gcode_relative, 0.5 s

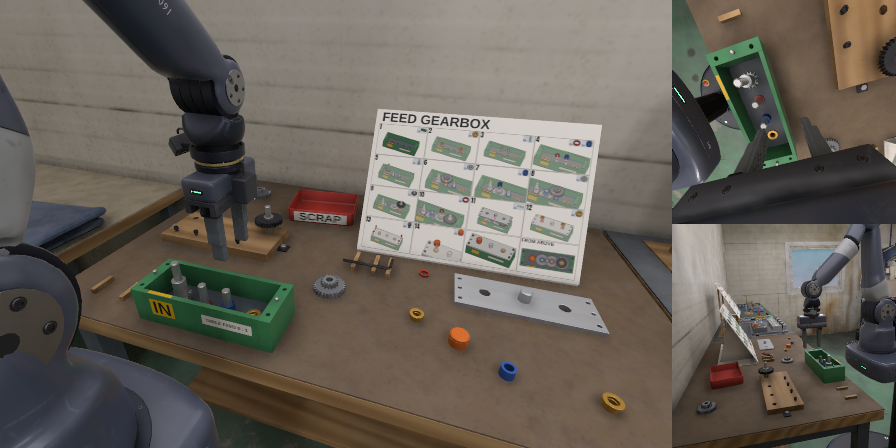R 362 -2 117, 0 1 -100, 100 0 0, 49. Base. Camera -19 -273 394, 85 24 -48, 28 -96 2

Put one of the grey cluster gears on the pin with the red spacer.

G91 G1 X53.6 Y-94.0 Z-28.0 A0.0 B0.0 C0.0 S52.0
